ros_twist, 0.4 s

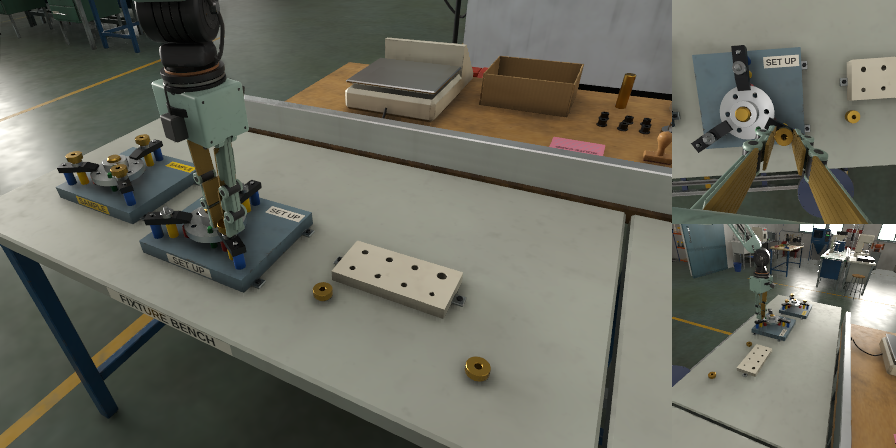R 761 322 122, 0 0 -100, -20 -98 0, 33. Base. Camera 287 -204 579, 69 43 -58, 50 -86 -5

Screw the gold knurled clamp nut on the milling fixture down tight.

twist: {linear: {x: -0.002, y: -0.001, z: 0.000}, angular: {x: 0.00, y: 0.00, z: -1.54}}
gripper: {position: 0.019}
cmd_vel: {linear: {x: 0.000, y: 0.000}, angular: {z: 0.000}}
